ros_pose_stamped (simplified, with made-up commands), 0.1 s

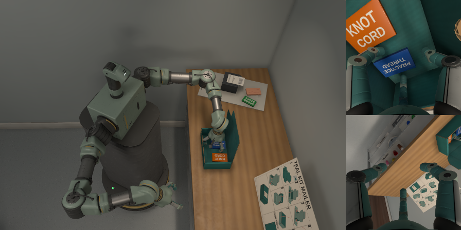R 495 -297 1062, 33 34 -88, 62 62 47, 81, tips 0 -49 146, 42 24 147, -42 24 147. L 542 175 871, 0 0 -100, -88 -47 0, 88, tips 0 51 147, 45 -26 147, -45 -26 146. Base. Camera 678 -665 2356, -26 51 -82, 89 45 0
right_pose: {position: {x: 0.4945, y: -0.2974, z: 1.0616}, orientation: {x: 0.371, y: 0.897, z: 0.224, w: 0.090}}
right_gripper: {position: 0.0814}
right_thumb: {thumb_x: 0.0000, thumb_y: -0.0489, thumb_z: 0.1462}
right_index: {index_x: 0.0424, index_y: 0.0240, index_z: 0.1465}
right_middle: {middle_x: -0.0421, middle_y: 0.0240, middle_z: 0.1466}
left_pose: {position: {x: 0.5420, y: 0.1753, z: 0.8712}, orientation: {x: 0.856, y: -0.516, z: 0.000, w: 0.001}}
left_gripper: {position: 0.0878}
left_thumb: {thumb_x: 0.0000, thumb_y: 0.0512, thumb_z: 0.1465}
left_index: {index_x: 0.0454, index_y: -0.0259, index_z: 0.1466}
left_middle: {middle_x: -0.0452, middle_y: -0.0260, middle_z: 0.1464}
base: {forward: 0.0000, left: 0.0000, turn_left: 0.000}

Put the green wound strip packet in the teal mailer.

right_pose: {position: {x: 0.4945, y: -0.2974, z: 1.0615}, orientation: {x: 0.371, y: 0.897, z: 0.224, w: 0.090}}
right_gripper: {position: 0.0817}
right_thumb: {thumb_x: 0.0000, thumb_y: -0.0495, thumb_z: 0.1467}
right_index: {index_x: 0.0425, index_y: 0.0242, index_z: 0.1465}
right_middle: {middle_x: -0.0422, middle_y: 0.0247, middle_z: 0.1460}
left_pose: {position: {x: 0.5419, y: 0.1747, z: 0.9029}, orientation: {x: 0.856, y: -0.516, z: 0.000, w: 0.001}}
left_gripper: {position: 0.0871}
left_thumb: {thumb_x: 0.0000, thumb_y: 0.0506, thumb_z: 0.1459}
left_index: {index_x: 0.0446, index_y: -0.0260, index_z: 0.1466}
left_middle: {middle_x: -0.0454, middle_y: -0.0255, middle_z: 0.1465}
